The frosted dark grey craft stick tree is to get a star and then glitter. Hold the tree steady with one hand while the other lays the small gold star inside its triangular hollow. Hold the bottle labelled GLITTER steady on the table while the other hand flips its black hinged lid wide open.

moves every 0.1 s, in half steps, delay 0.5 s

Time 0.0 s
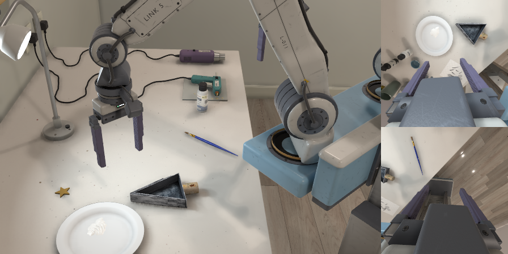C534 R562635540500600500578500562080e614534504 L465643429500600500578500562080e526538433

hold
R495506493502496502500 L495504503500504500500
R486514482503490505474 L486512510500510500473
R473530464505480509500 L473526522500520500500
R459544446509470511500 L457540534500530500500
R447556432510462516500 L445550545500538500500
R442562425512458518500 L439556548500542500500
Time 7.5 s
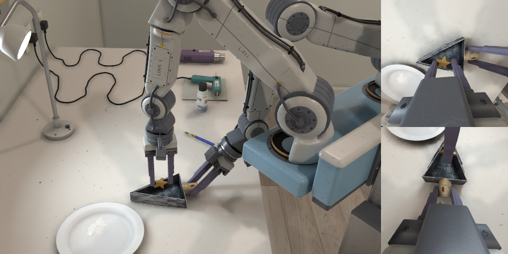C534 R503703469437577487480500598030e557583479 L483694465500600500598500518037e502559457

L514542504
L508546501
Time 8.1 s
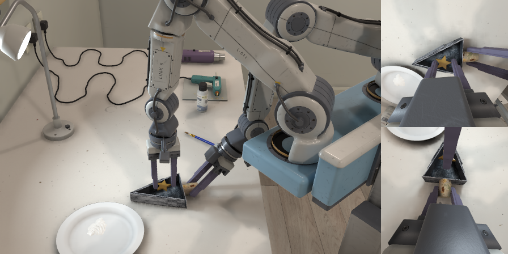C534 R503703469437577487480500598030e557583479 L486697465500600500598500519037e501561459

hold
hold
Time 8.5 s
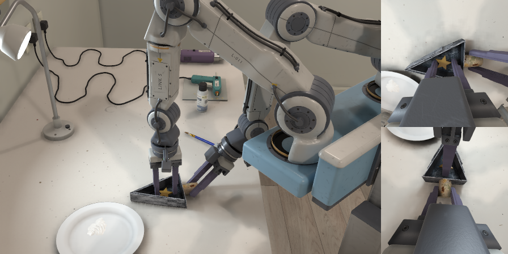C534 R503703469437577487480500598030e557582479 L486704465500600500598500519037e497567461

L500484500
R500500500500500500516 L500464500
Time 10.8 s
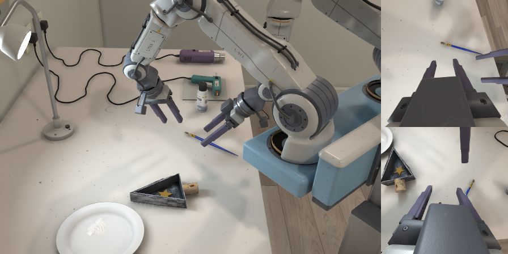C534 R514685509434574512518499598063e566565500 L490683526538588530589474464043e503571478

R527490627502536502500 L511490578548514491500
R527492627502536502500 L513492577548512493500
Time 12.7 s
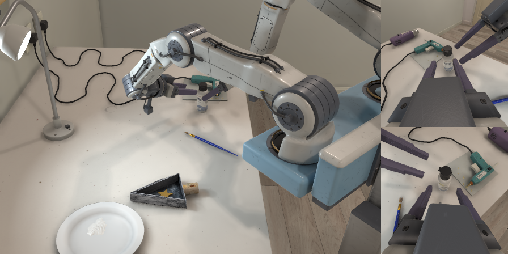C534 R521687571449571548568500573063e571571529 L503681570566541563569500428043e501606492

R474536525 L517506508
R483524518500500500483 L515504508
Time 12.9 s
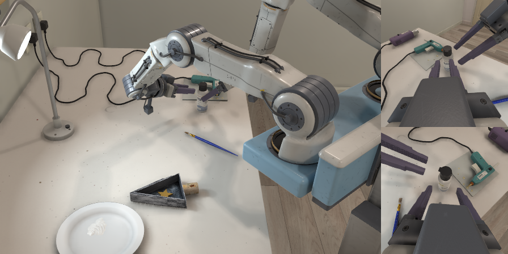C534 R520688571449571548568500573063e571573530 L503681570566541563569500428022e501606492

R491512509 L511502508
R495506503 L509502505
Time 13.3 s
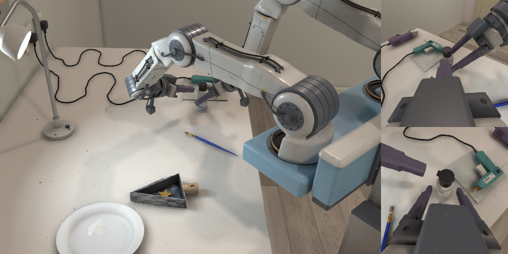C534 R514696577449571548568500573063e568581533 L506682572566541563569500428000e502606493

hold
R500500500500500500460
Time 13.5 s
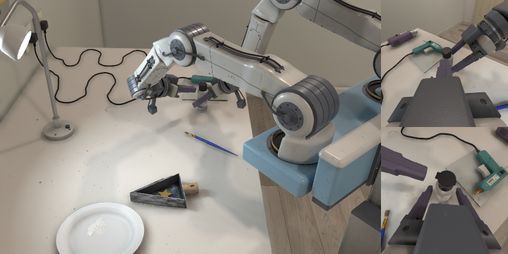C534 R513698579449571548568500573047e567584534 L507682572566541563569500428000e502606493

R500500500500500500460
R500500500500500500462
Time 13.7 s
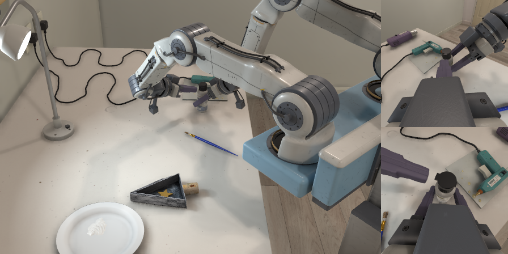C534 R512699579449571548568500573046e567585534 L508683573566541563569500428000e503606494

hold
hold
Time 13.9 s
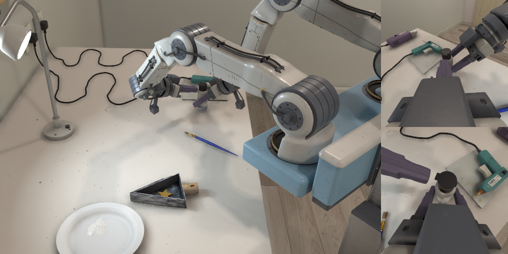C534 R512699579449571548568500573046e567585534 L508683573566541563569500428000e503606494

hold
L507500505
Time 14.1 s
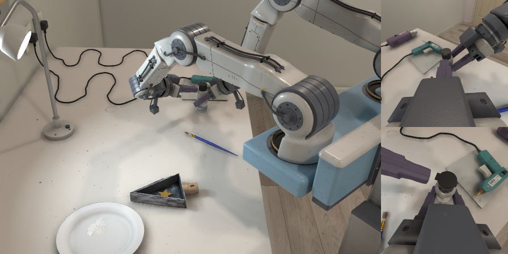C534 R512699579449571548568500573037e567585534 L508683573566541563569500428000e503606494

R500502500 L515500508
R500504500 L519500511
L517498508
R502506500 L509494505
R502508498 L506490503
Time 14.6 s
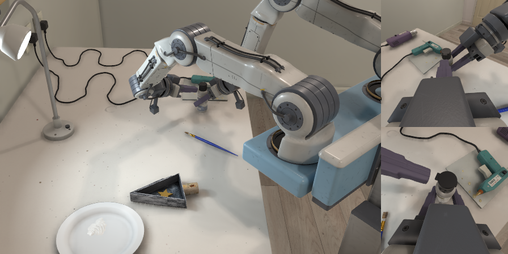C534 R512699579449571548568500573037e567585534 L508683573566541563569500428000e503606494

R502512498498500498500 L502486502
R505516497 L502484502
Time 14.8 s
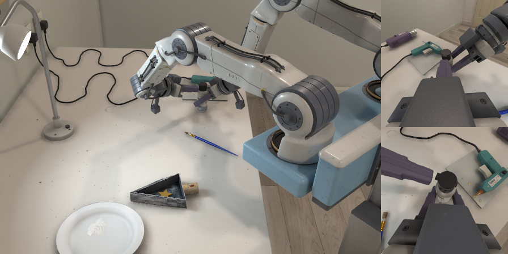C534 R512699579449571548568500573037e567585534 L509683574566541563569500428000e503606494

R505520497 L500482502
R505524497497500495500 L500480502
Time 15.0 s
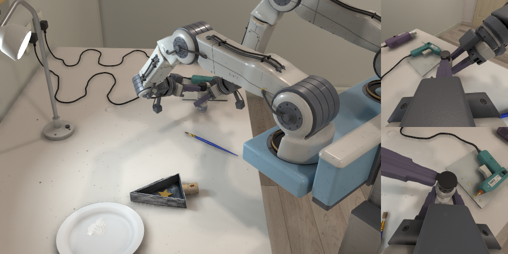C534 R512699579449571548568500573037e567585534 L511683574566541563569500428000e504605495

L500490500
L500500500
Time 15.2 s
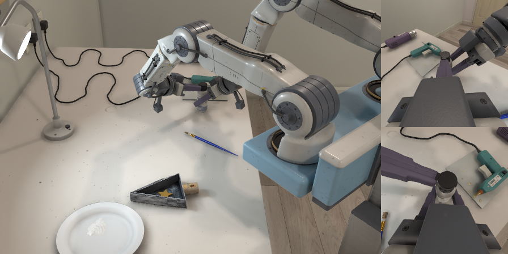C534 R512699579448571548568500573037e567585534 L511682575565541563570500428000e504605495

R507524495
hold
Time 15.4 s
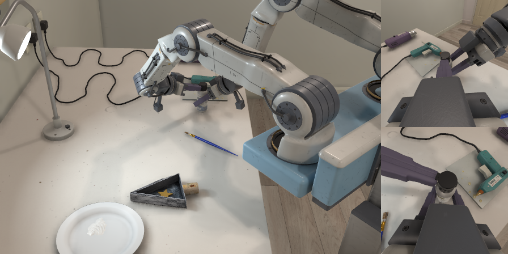C534 R512699579448571548568501573037e567585534 L511682575565542563570500428000e505604495

hold
hold
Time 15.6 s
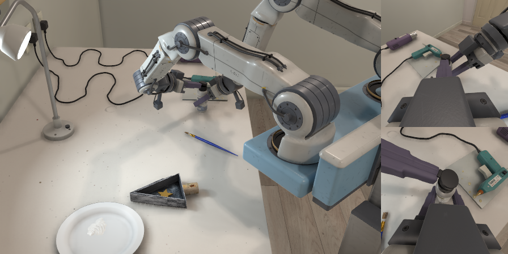C534 R512699579449571548568500573037e567586534 L511680575565541563569500428000e505603495

hold
R505518497 L502496502
R505514497498500498500 L505492505
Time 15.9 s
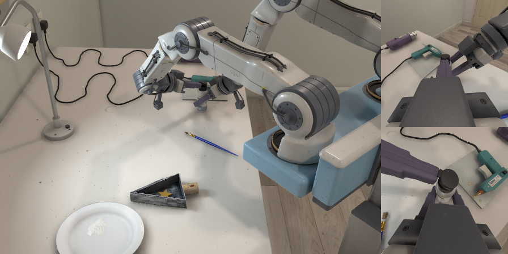C534 R512699579448571548568500573037e567586534 L511680575566541563569500428000e505603495

R502508498 L509490507
R502504498500500500500 L511488508
L515488510
L520490513
L530494518
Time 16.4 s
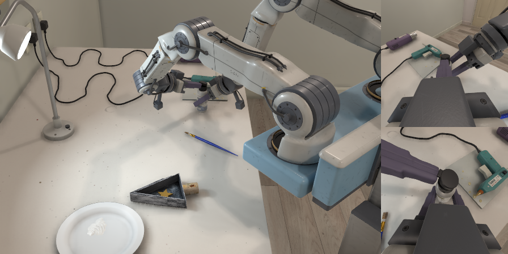C534 R512699579448571548568500573037e567586534 L511679575566541563569500428000e505602495

L537498523
L539500524
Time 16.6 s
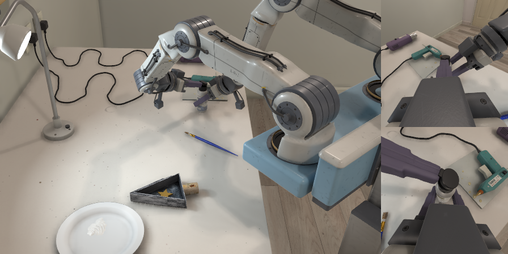C534 R512699579449571548568500573037e567585534 L512679575566541563569500428000e505602495

L537504523
L532506519
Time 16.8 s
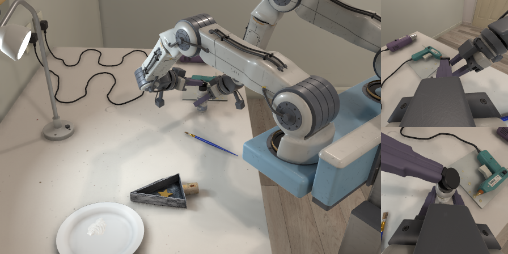C534 R512699579448571548569500573037e567585534 L513678576566541563569500428000e506600496

R500504500 L524506516
L511496508
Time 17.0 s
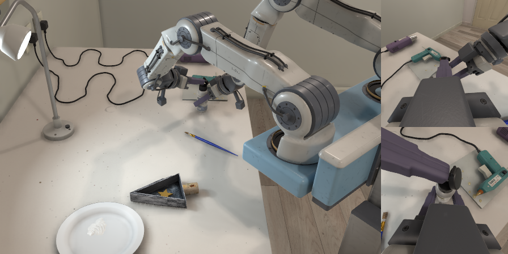C534 R512699579448571548569500573037e567585534 L515677577566541563569500428000e507600497

L496482497
L476464484
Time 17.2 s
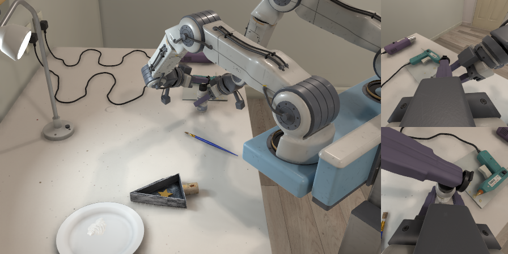C534 R512699579448571548568500573037e567585534 L517677579566541563569500428000e509599498

L456452472
L433456458
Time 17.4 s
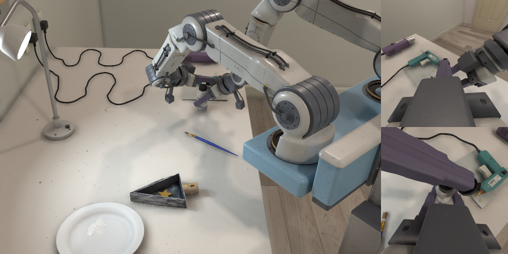C534 R512699579448571548568500573037e567585534 L521677581566541563569500428000e510599499

L414466448
L405478442
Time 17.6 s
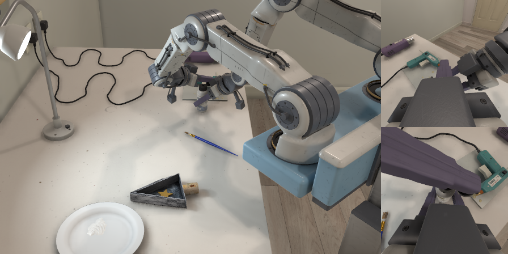C534 R512699579449571548568500573037e567585534 L522678582566541563569500428000e511599500

L407482442
L426488453
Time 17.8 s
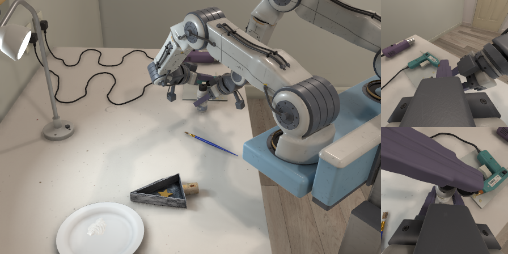C534 R512699579449571548568500573037e567585534 L522676581566541563569500428000e511597499

L446492466
L470496482
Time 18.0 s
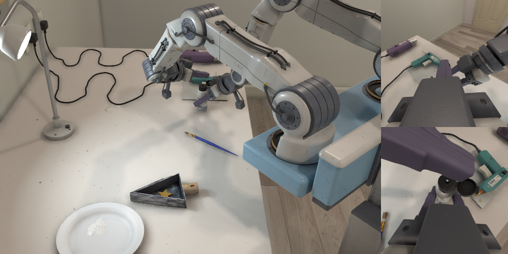C534 R512699579449571548568500573037e567585534 L516671578565541563570500428000e508594496

hold
hold
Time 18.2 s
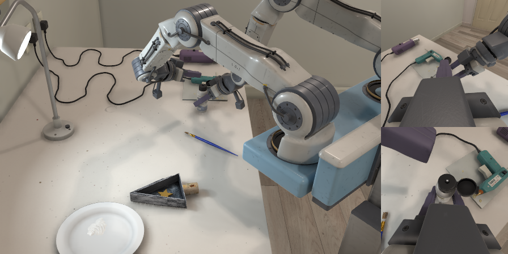C534 R512699579449571548568500573037e567585534 L509669573565541564570500428000e505594493

hold
hold
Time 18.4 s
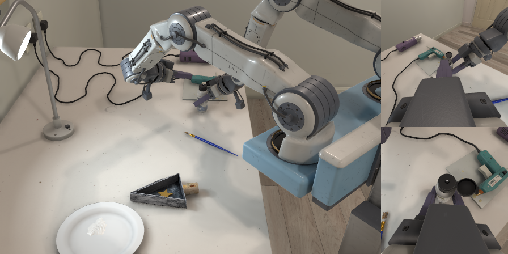C534 R512699579449571548568500573037e567585534 L502668569566541564570500428000e501595490

R502502500500500500518
R500500500
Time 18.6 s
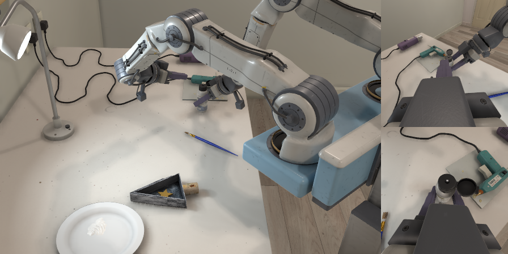C534 R512699579449571548568500573037e567585534 L498667567566541563569500428000e500595488

hold
R500496500 L500500498500500500540
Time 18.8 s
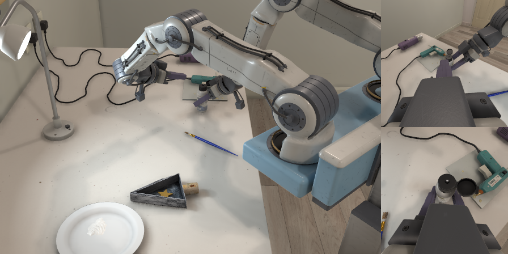C534 R512699579449571548568500573037e567585534 L498667567566541563569500428000e499596488

R507490495 L500500498500500500540
R514480488 L500500500500500500540
R526464475 L500500500500500500540
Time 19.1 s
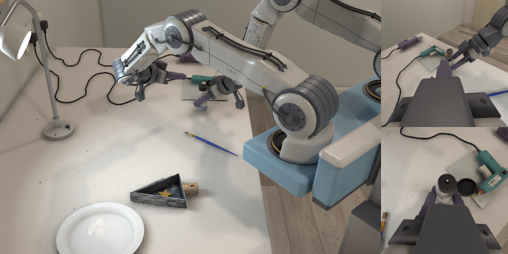C534 R512699579449571548568500573037e567585534 L498667567566541563569500428000e499596488

R535448465500500500525 L500500500500500500537
R544438458
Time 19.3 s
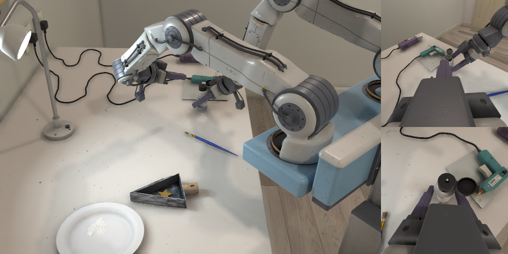C534 R512699579449571548568500573055e567585534 L498667567566541563569500428000e499596488

R547430456
R544422458
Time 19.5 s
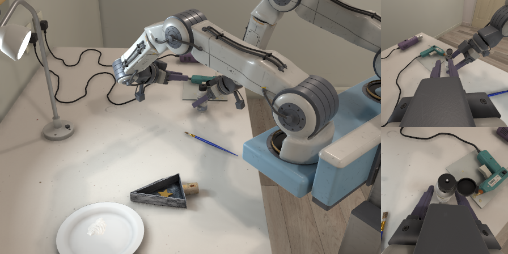C534 R512699579449571548568500573055e567585534 L498667567566541563569500428018e499596488

R540418463
R530428472
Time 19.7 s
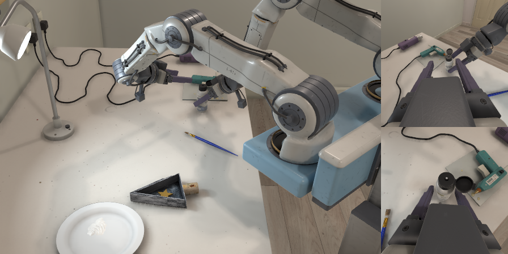C534 R514696578449571548568500573055e568582533 L498667567566541563569500428072e499596488

R521448481
R512470488
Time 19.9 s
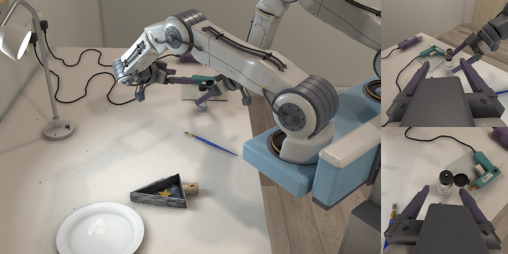C534 R517692574449571548568500573080e569577531 L498667567566541563569500428080e499596488

R507486495
hold
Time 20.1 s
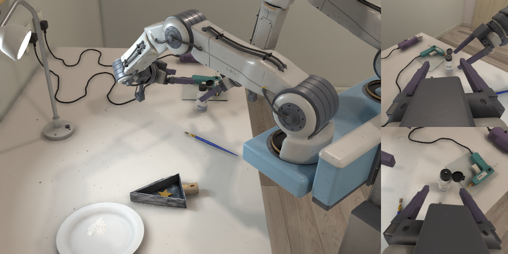C534 R521685571449571548568500573080e572570529 L498667567566541563569500428080e499596488

hold
hold
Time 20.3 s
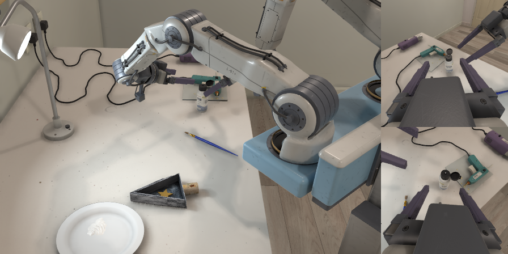C534 R523680568448571548568500573080e576564526 L498667567566541563569500428080e499596488

hold
hold
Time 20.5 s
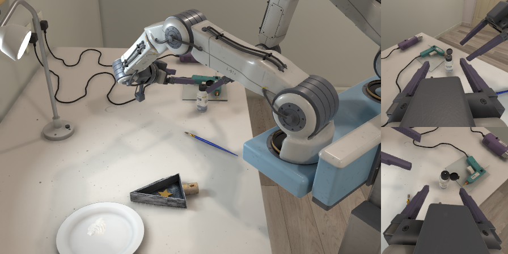C534 R525676567449571548568500573080e577561524 L498667567566541563569500428080e499596488

hold
hold
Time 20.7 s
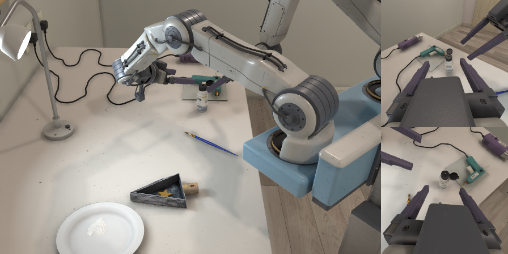C534 R526675566449571548568500573080e578560524 L498667567566541563569500428080e499596488

hold
hold
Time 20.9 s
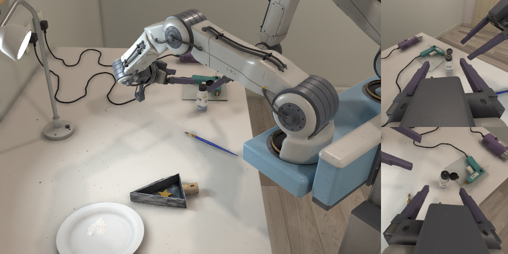C534 R526675567449571548568500573080e578560524 L498667567566541563569500428080e499596488

hold
hold
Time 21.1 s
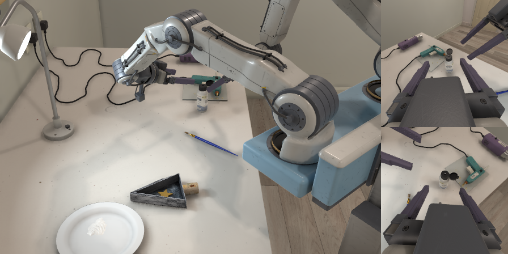C534 R526675567449571548568500573080e578560524 L498667567566541563569500428080e499596488

hold
hold
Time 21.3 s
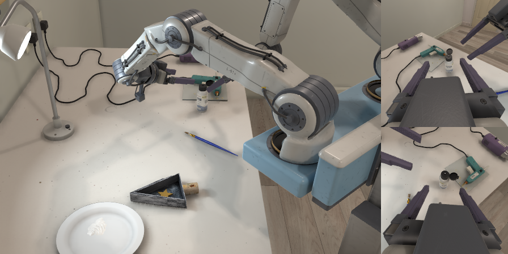C534 R526675567449571548568500573080e578560524 L498667567566541563569500428080e499596488

done
